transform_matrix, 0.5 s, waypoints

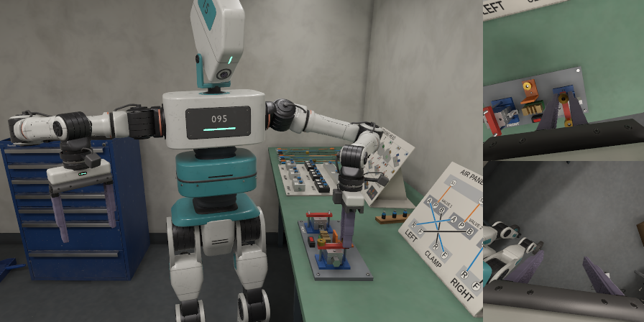R 345 -369 209, 0 0 -100, 44 -90 0, 100. L 379 328 89, 0 0 -100, 95 -31 0, 24. Base. Camera 1150 -167 602, -93 22 -29, 23 97 -2
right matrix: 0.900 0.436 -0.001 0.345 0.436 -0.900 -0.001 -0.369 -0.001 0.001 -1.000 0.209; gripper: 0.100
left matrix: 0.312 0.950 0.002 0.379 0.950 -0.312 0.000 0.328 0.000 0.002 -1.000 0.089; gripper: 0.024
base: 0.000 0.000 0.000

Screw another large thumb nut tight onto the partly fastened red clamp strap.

left matrix: 0.993 0.116 0.000 0.379 0.116 -0.993 -0.001 0.329 -0.001 0.001 -1.000 0.089; gripper: 0.014
